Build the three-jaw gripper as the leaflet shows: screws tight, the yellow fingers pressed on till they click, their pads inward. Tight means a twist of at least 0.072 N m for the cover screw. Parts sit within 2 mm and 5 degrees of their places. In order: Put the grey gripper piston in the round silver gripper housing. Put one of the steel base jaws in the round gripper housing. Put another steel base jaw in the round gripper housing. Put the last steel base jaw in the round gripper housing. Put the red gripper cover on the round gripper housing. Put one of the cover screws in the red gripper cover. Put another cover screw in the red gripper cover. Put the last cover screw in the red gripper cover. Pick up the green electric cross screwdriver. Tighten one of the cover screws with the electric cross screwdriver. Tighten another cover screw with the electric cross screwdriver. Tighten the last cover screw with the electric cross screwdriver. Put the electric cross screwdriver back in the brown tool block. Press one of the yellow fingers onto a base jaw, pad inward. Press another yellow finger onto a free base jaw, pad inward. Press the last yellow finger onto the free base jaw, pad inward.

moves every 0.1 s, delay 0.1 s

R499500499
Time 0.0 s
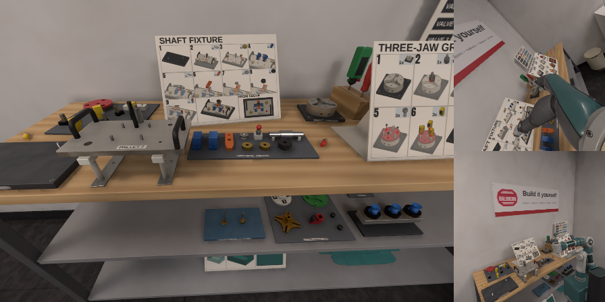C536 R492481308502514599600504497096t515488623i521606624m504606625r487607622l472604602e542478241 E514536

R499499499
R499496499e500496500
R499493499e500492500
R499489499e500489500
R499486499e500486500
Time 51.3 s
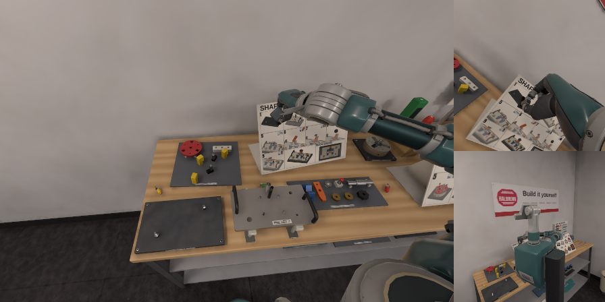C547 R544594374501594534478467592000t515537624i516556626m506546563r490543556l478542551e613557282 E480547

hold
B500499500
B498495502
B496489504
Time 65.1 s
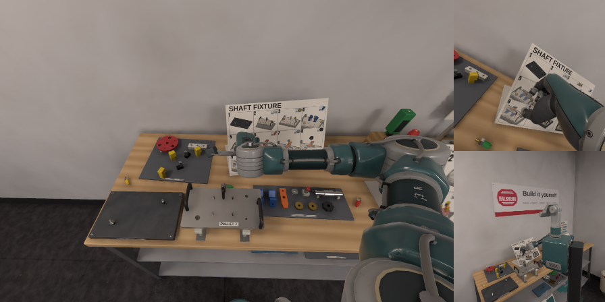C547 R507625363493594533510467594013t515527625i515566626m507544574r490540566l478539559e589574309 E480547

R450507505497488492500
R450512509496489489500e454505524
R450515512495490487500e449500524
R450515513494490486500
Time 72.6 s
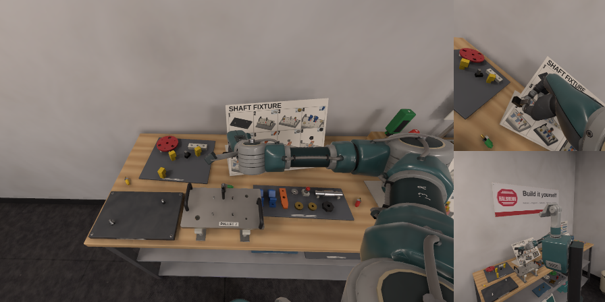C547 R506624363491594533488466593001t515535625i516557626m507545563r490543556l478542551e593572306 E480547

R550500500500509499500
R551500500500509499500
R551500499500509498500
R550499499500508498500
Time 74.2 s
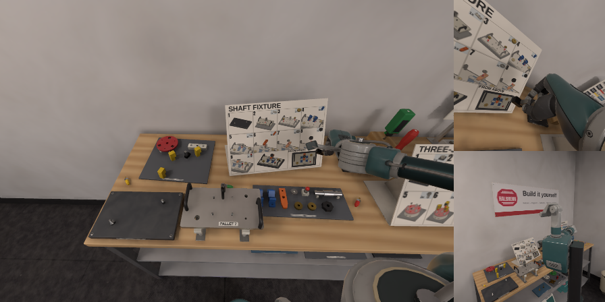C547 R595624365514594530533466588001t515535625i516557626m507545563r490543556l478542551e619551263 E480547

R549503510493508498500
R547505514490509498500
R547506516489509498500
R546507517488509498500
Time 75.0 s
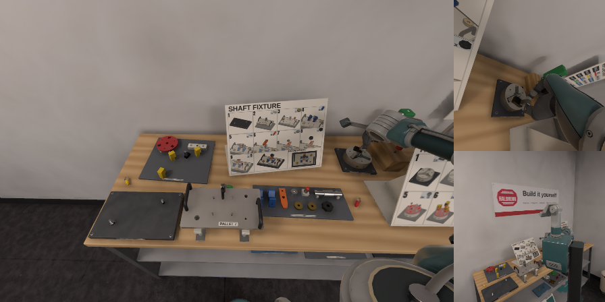C547 R635630375523597498553489584001t515535625i516557626m507545563r490543556l478542551e615556276 E480547

R541512514490508497500
R529517509493506498500
R516521504496503498500
R507520500
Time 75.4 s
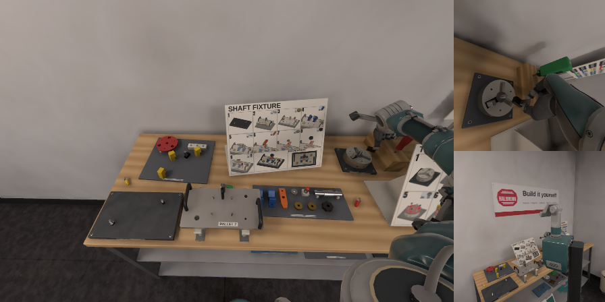C547 R652636381523596481562501579001t515535625i516557626m507545563r490543556l478542551e606565291 E480547

R501517498
R499513498
R498510498
R498505498
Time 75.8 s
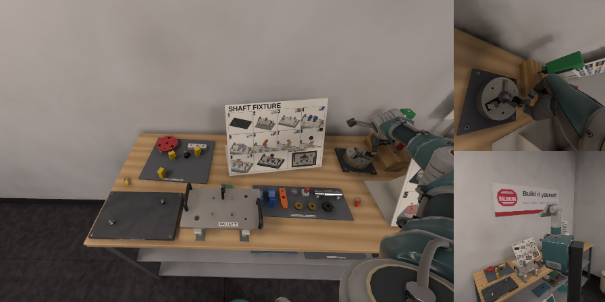C547 R654644381524595480562501578001t515535625i516557626m507545563r490543556l478542551e603570295 E480547

hold
hold
hold
hold
hold
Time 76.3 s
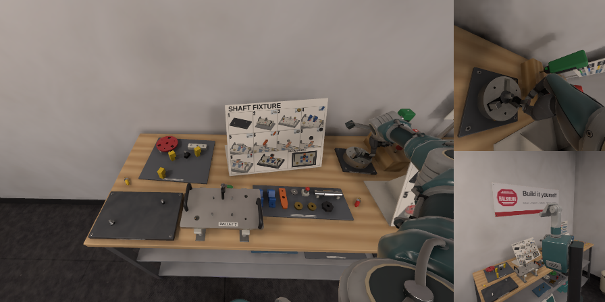C547 R654645381524595480562500578001t515535625i516557626m507545563r490543556l478542551e602571296 E480547

R497497497
hold
hold
R498498498
hold
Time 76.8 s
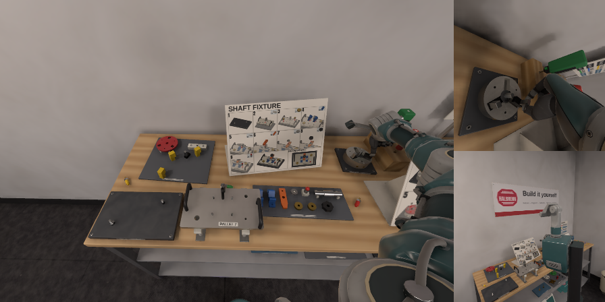C547 R654645381524595480562500578001t515535625i516557626m507545563r490543556l478542551e603570295 E480547

hold
R498500497501501501500
R499501497502502502500
R500501496502502502500
R499501497502502502500
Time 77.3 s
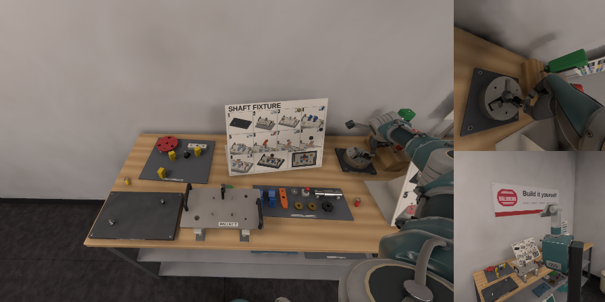C547 R654646381523596481563500577001t515535625i516557626m507545563r490543556l478542551e603570295 E480547

R499500497
R498500497501501501500
R498500497
hold
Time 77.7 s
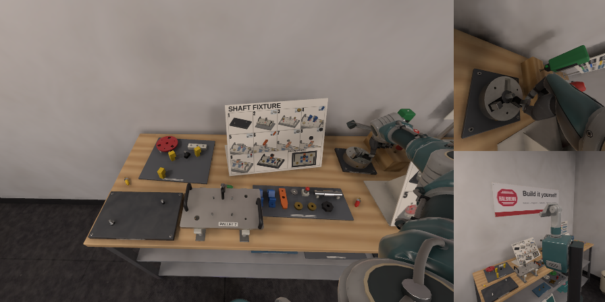C547 R654647381520596482565500576001t515535625i516557626m507545563r490543556l478542551e603571295 E480547

R499500498
R499501498
R498501498
R498501498t500512496
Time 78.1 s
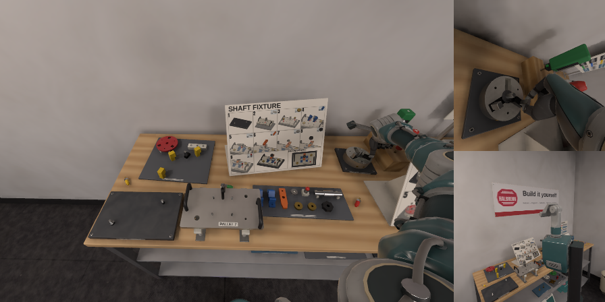C547 R654647381520596482565500576001t515535625i516557626m507545563r490543556l478542551e603571295 E480547

hold
hold
hold
R498499497
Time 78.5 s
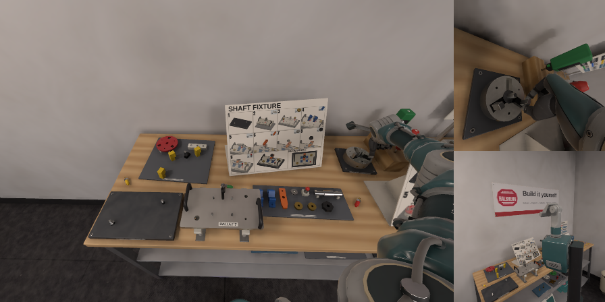C547 R654648381520596482565500576001t514535624i516557626m507545563r490543556l478542551e602572296 E480547

R498501497
R499502497
R498503498
R498502498
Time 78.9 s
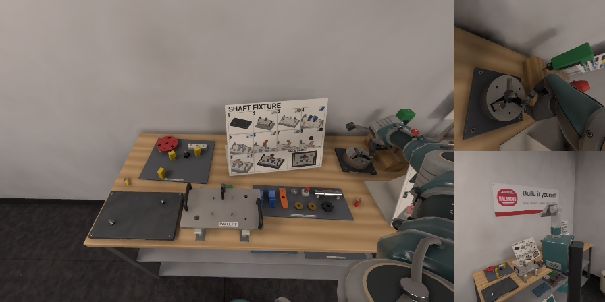C547 R654649381520596482565500576001t514535624i516557626m507545563r490543556l478542551e602572296 E480547

R498502498
R498500497
Rt502509497i502490497
Rt501503499i501497499
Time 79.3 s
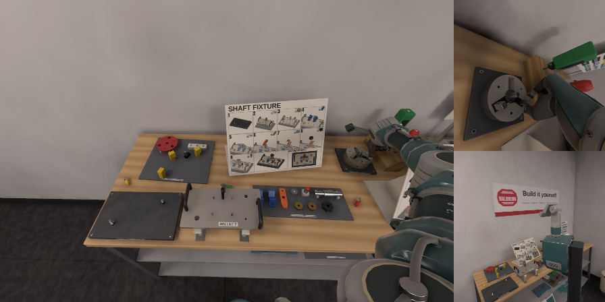C547 R654651381520596482565500576001t514535624i516557626m507545563r490543556l478542551e602573296 E480547

Rt500499500i500501500
Rt499499500i499501500
Rt499498500i499502500
Rt500498500i500502500
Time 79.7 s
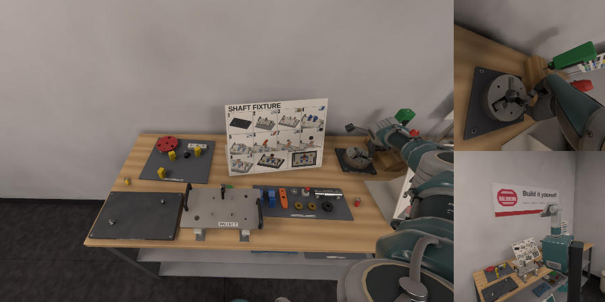C547 R654651381520596482565500576003t514534625i516559626m507545563r490543556l478542551e602573296 E480547

Rt500495500i499506500m500500502r500499501l500499501
Rt501494500i500507500m500501504r500497503l500499504
Rm500500505r500498506l500499503
Rt501498500i500503499m499499507l501498506
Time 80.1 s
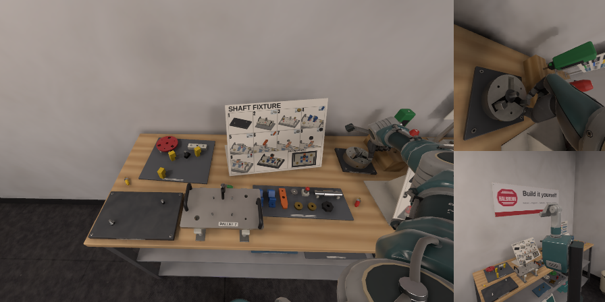C547 R654650381520596482565500576012t514528625i515565626m507545566r490540558l478541553e602573296 E480547

Rm499498506r500500503l500500503
Rr500500502l500500503
R498498498m500500503r500500502l500500502
R498492498r500500502l501499502
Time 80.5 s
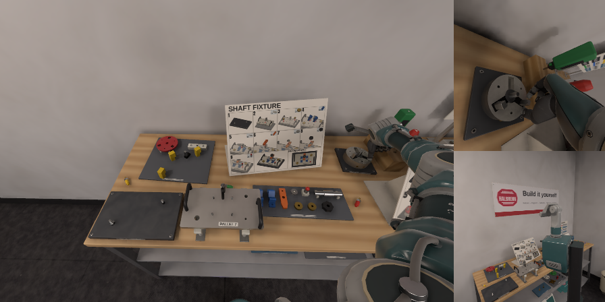C547 R654650381520596482565500576013t515527625i516567625m506543572r490540562l478540557e602573296 E480547

R499485498r500500502l501500501e501493500
R499479497m500500501r500500502l501500501e504490498
R499475497r500500502e504488496
R498476497e504492496
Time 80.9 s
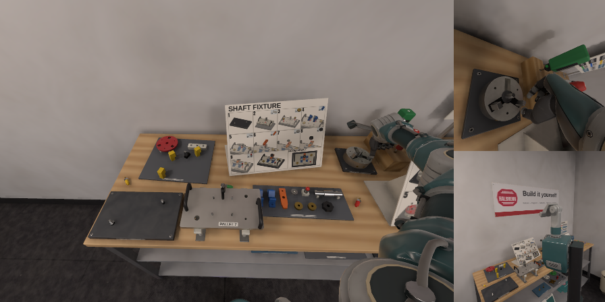C547 R654645381520596483565500576013t515527625i515567625m506544574r490540565l479539559e603569295 E480547

R498480497
R499489498
hold
hold
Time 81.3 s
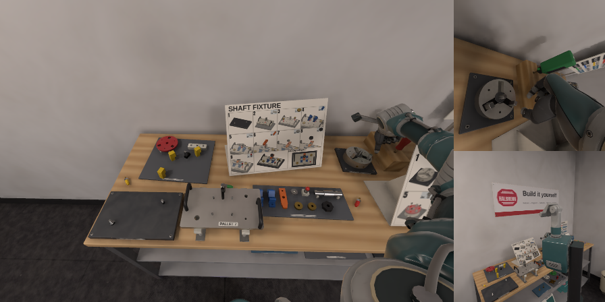C547 R654638381520596483565500576013t515527625i515567625m506543574r490540566l479539560e606566293 E480547

hold
R491494495502498500500
R483489493504496500500
R477485490505494500500
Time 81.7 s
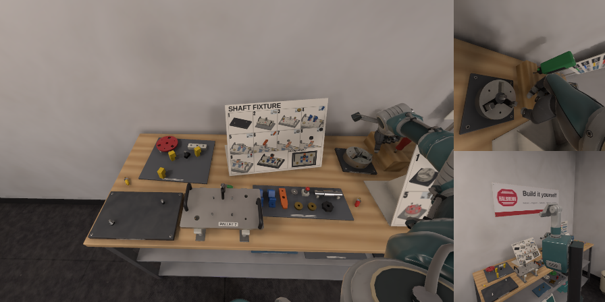C547 R653637380520597484564500577013t515527625i515567625m506543574r490540566l479539560e607565291 E480547

R471483490506492500500
R464479489508490500500
R458475487509489500500
R455473485509488501500
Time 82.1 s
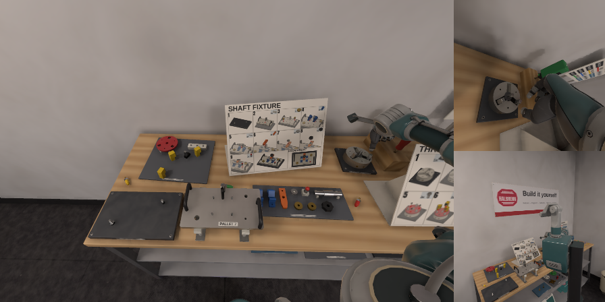C547 R641630378522597495555492583013t515527625i515567625m506543574r490540566l479539560e614558279 E480547

R454473486510488501500
R454474486510488501500
R454475486509488501500e506492475
R455475487509488500500
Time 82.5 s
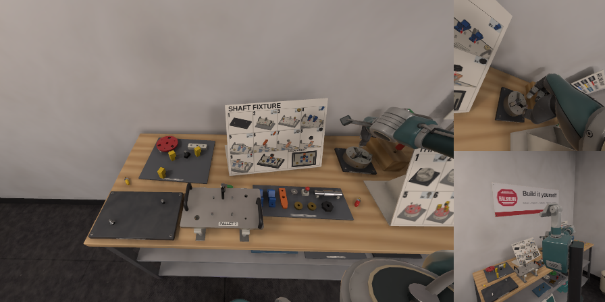C547 R620618372521597515538478590013t515527625i515567625m506543574r490540566l479539560e619550264 E480547

R455476488509487500500
R452481490507487501500
R449486494505487501500
R448493498503487500500
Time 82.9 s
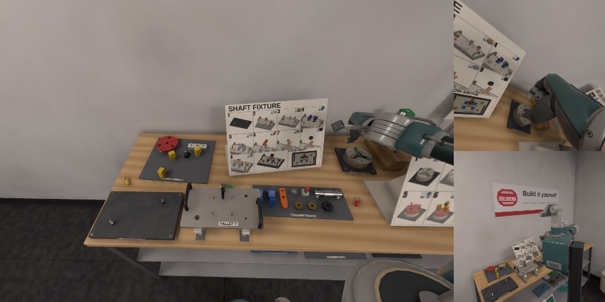C547 R603610369517594528524468592013t515527625i515567625m506543574r490540566l479539560e620548258 E480547

R448498501501486499500
R447500502500486499500
R447500502499487500500
R447499502499487500500
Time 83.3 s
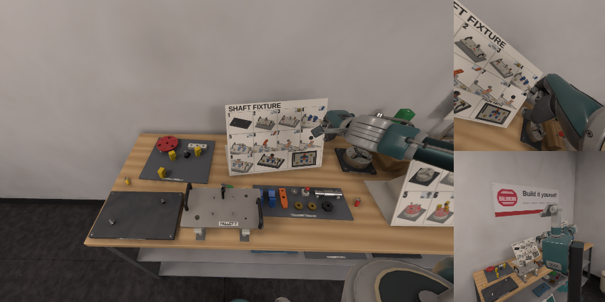C547 R581608369512593534505466594013t515527625i515567625m506543574r490540566l479539560e619550262 E480547

R447499502500487499500
R447499502500487499500
R447500502500487500500
R448500502500486500500
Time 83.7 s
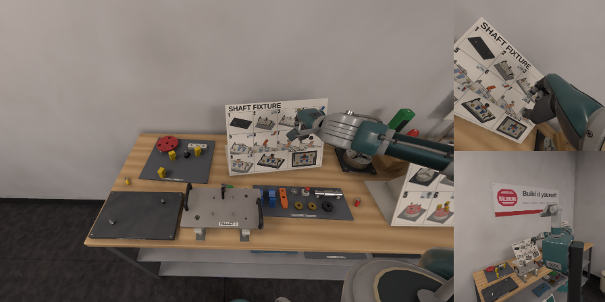C547 R559608371506594535487466593013t515527625i515567625m506543574r490540566l479539560e617554273 E480547

R448500501500486499500
R447499501500487499500
R447499501500487499500
R447499502500487500500e483510529
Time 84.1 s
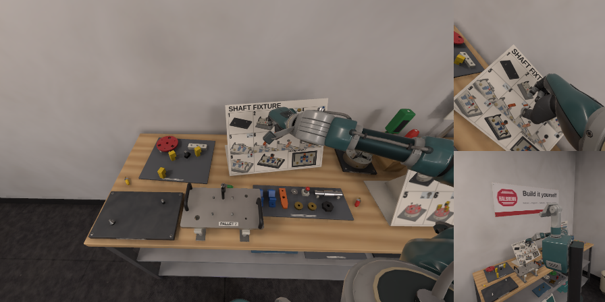C547 R534608372500594535466467588013t515527625i515567625m506543574r490540566l479539560e609562288 E480547

R448499502500487500500
R448499502500487499500
R448502502500487499500
R449507505498487499500
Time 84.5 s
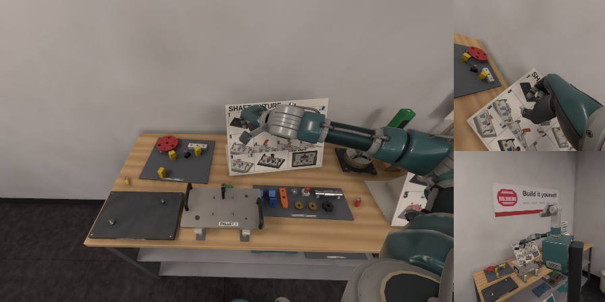C547 R514608373495594534452468581013t515527625i515567625m506543574r490540566l479539560e602565298 E480547

R451513508496488498500
R454520511495488497500
R456525513494489497500e462507528
R458527515493490497500
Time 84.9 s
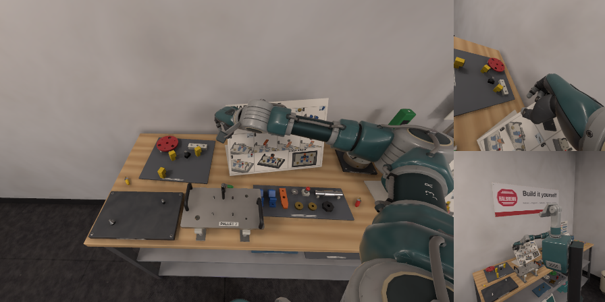C547 R492615377492596526435475572013t515527625i515567625m506543574r490540566l479539560e585570314 E480547

R458526515493490497500
R458527514493490496500
R458528514493490496500
R457527515493489496500
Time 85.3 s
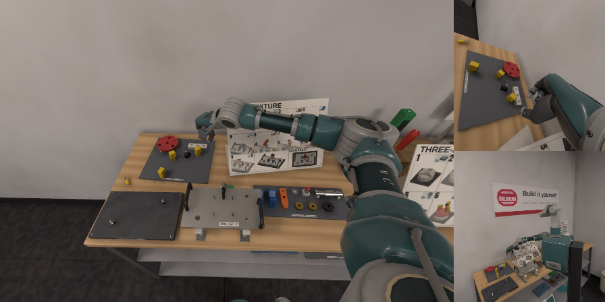C547 R476626383494599516425485564013t515527625i515567625m506543574r490540566l479539560e570572321 E480547

R458527515493490497500
R461526514494491497500
R466526512495491497500
R475524507496493498500
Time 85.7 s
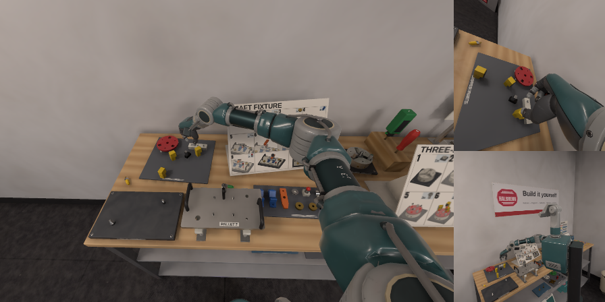C547 R459637389498600504416496553013t515527625i515567625m506543574r490540566l479539560e547576327 E480547

R485522503498496499500
R494517501500499499500
R499514499
hold
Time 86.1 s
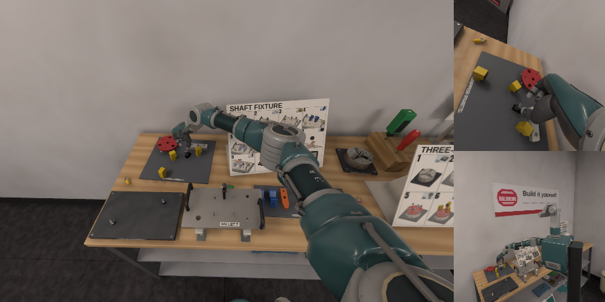C547 R452647391500600499412501547013t515527625i515567625m506543574r490540566l479539560e532582326 E480547

R500502498
hold
hold
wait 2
R501500499
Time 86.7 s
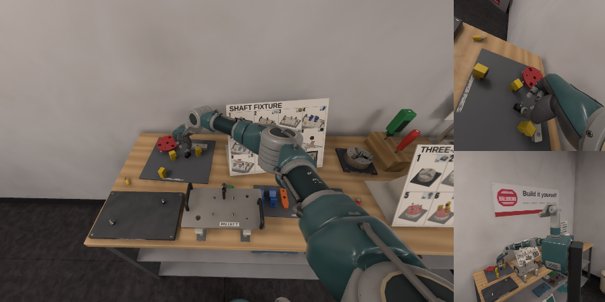C547 R452649392500600500412500548013t515527625i515567625m506543574r490540566l479539560e531583325 E480547

hold
hold
hold
R499507498
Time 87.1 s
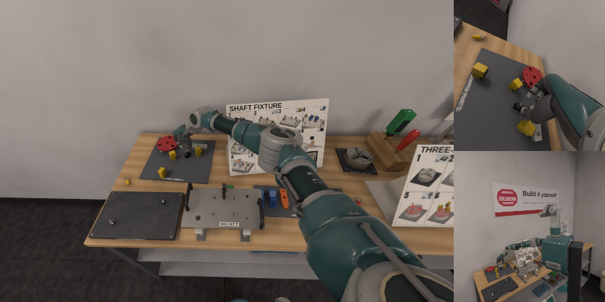C547 R452649392500600500412500548013t515527625i515567625m506543574r490540566l479539560e531583325 E480547

R499514498500501500500
R500515498
R500510499
R500507498
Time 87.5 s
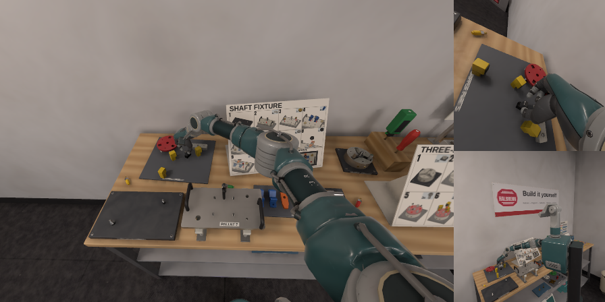C547 R452655392500600500413501548013t515527625i515567625m506543574r490540566l479539560e529586324 E480547

R500505498
R500503498
hold
hold
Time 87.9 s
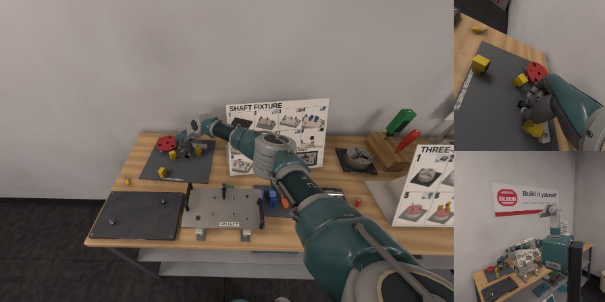C547 R452657392500600500412500548013t515527625i515567625m506543574r490540566l479539560e528587324 E480547

Rt500504500i500498500
Rt500506500i500496500
hold
Rt500505500i500496500
Rt500505500i500496500
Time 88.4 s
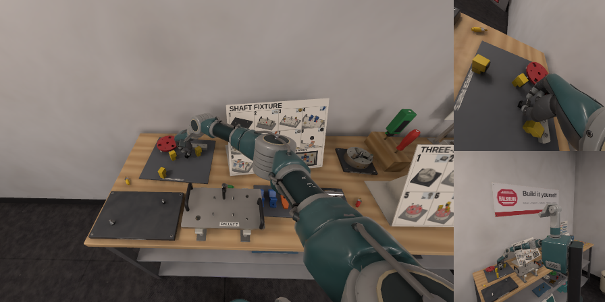C547 R452657392500600500412500548006t515533625i516564625m506543574r490540566l479539560e528587324 E480547

Rt500505500i500496500
Rt500505500i500495500
Rt500501499i500499500
Rt500505498i500496499m500500499r500500499
Rt501510496i502492497m500500497r500500497l500500498
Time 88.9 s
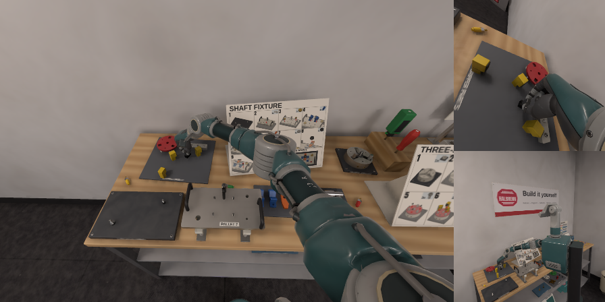C547 R452657392500600500413500548001t515536625i515560626m506544574r490540566l479539560e528587324 E480547

Rt501513496i502489496
R499497498m500500497r500500497l501500497
R499495498m500500497r500500497
R500492498m500500497r500500497l501500498
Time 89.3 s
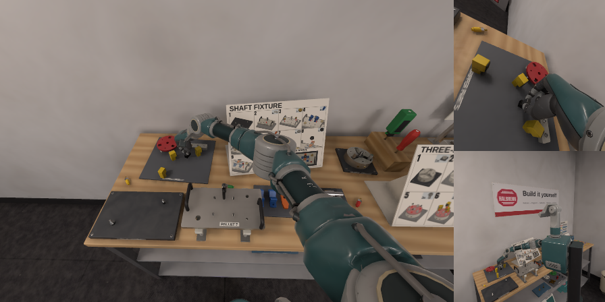C547 R452657392500600500413500548000t515537624i516560625m506544571r490540563l479539557e528587324 E480547

R500490498m500500497r500500497l500500498e501492503
R500486498
R500482498m500500497r500500497l500500498
R500481498
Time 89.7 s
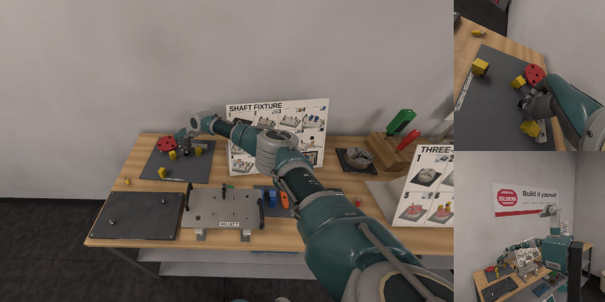C547 R452653392500600500413500548000t515538624i516560625m506544568r490540560l479539555e530584325 E480547

R499482498m500500497r500501498l500501498
R499484498
R500488498m500500497r499501499l500501498
R500493498
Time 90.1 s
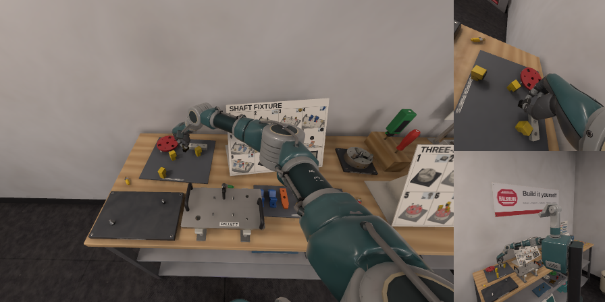C547 R452646392500600500413500549000t515538624i516560625m506544565r491540558l479540553e532580326 E480547

Rm500501498r499501499l500501499
hold
hold
R499491498r500502499l500501499
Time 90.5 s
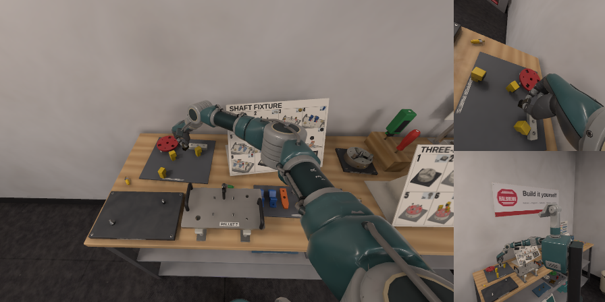C547 R452644392500600500413500548000t515538624i516560625m507545562r490541557l478541551e533580326 E480547

R500482497500501500500
R502473497
R505469496501503501500
R515464492503509503500
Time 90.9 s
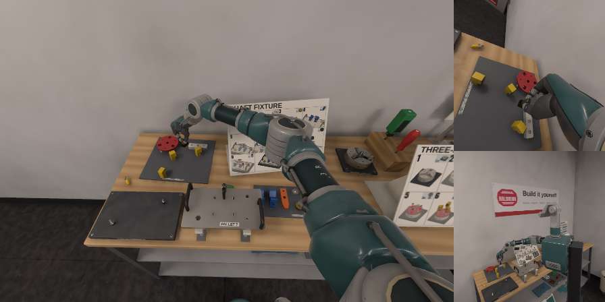C547 R453636392500600500413500550000t515538624i516560625m507545562r490543556l478542551e535577327 E480547

R525463487505515504500
R533464483507518506500
R535466481507520507500e553484491
R535467480507521507500
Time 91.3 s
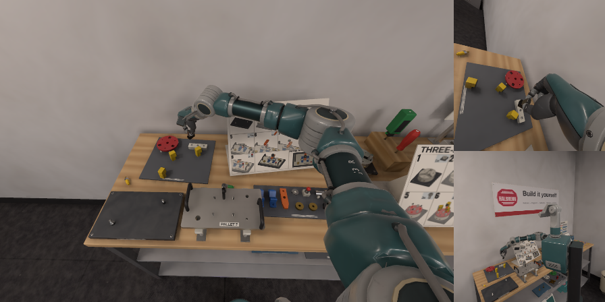C547 R466620386493599511429487570000t515538624i516560625m507545562r490543556l478542551e560568326 E480547

R534468481507521506500
R534469482507521506500
R534468483507522506500
R535468487506522506500
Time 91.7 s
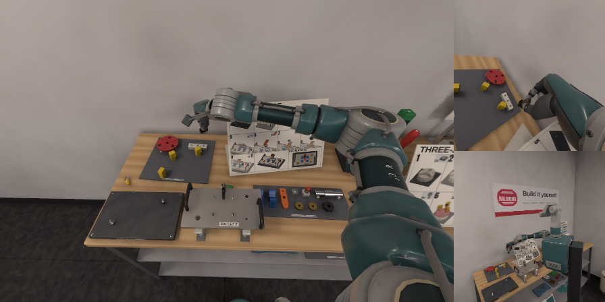C547 R479608381489597523452474584000t515538624i516560625m507545562r490543556l478542551e573566321 E480547

R536467493505521506500
R536468502502521505500
R535468509500520504500e511488494
R534468513499520504500e508485496
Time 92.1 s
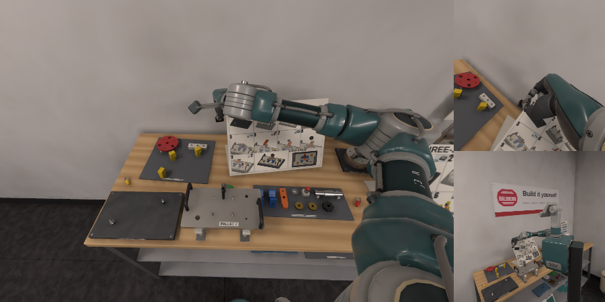C547 R494594380489594533482466592000t515538624i516560625m507545562r490543556l478542551e583564316 E480547

R535468514499520504500
R535468514499520504500
R534468513500519504500
R532470512500518503500t502511496i501489496
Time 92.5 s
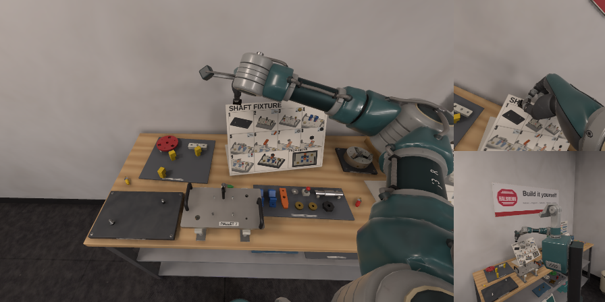C547 R509580387493594534511467594000t515538624i516560625m507545562r490543556l478542551e586558314 E480547

R528473511500516503500
R522478509500513502500
R516484506500510501500
R508490502500506501500
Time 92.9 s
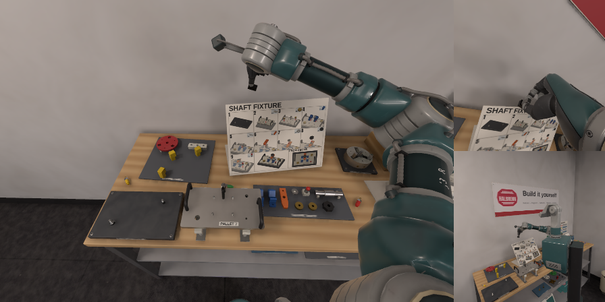C547 R521570392496594535533468589000t515537624i516559625m507545562r490543556l478542551e586555314 E480547

hold
R500499498
hold
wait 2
B499499500
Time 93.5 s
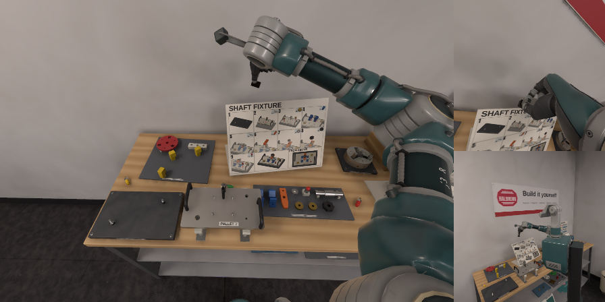C547 R522569392497593535536468588000t516537624i516559625m507545562r490543556l478542551e586554314 E480547

B497493501
B493485502
B489477504
B485470504
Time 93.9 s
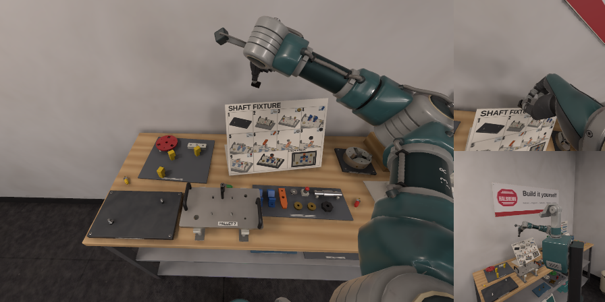C547 R523569392497593535536468588000t516537624i516559625m507545562r490543556l478542551e587554314 E480547

B483463505
B481458506
B479455507
B478453507
